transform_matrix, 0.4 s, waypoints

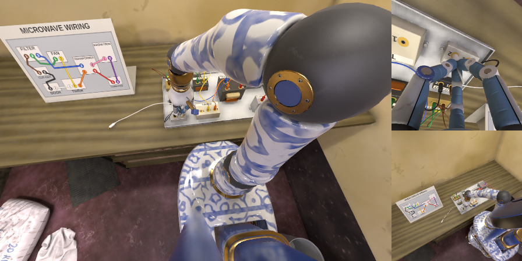R 334 165 922, 1 9 -100, 6 99 9, 1, tips 0 -8 148, 8 4 148, -7 5 148. Base. Head -7 66. Camera -1 144 1455, 41 -5 -91, -12 -99 0
matrix: -0.998 0.056 0.007 0.334 0.056 0.994 0.090 0.165 -0.002 0.091 -0.996 0.922; gripper: 0.001; thumb: 0.000 -0.008 0.148; index: 0.008 0.004 0.148; middle: -0.007 0.005 0.148
base: 0.000 0.000 0.000
head: -0.120 1.149

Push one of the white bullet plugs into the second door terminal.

matrix: -0.998 0.056 0.007 0.335 0.056 0.994 0.090 0.164 -0.002 0.091 -0.996 0.914; gripper: 0.000; thumb: 0.000 0.002 0.143; index: -0.002 -0.001 0.142; middle: 0.002 -0.002 0.142
